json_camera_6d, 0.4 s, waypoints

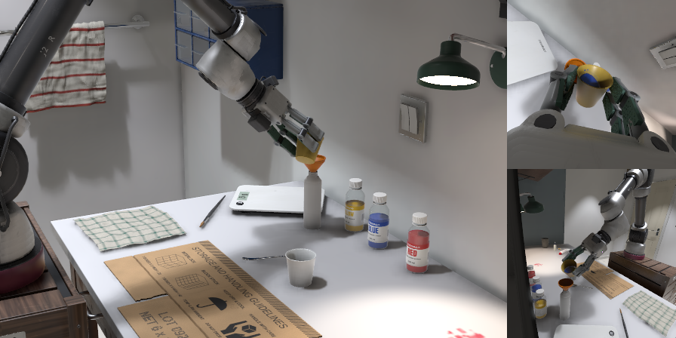R 107 -60 1662, 70 59 39, 57 -14 -81, 56. Camera 667, -1 -95 -31
{"arm": {"position": [0.107, -0.060, 1.662], "rotation": [0.429, -0.793, 0.433, 0.567, -0.136, -0.812], "gripper": 0.056}}

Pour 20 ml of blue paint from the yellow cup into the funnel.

{"arm": {"position": [0.107, -0.060, 1.662], "rotation": [0.428, -0.793, 0.433, 0.567, -0.137, -0.812], "gripper": 0.054}}
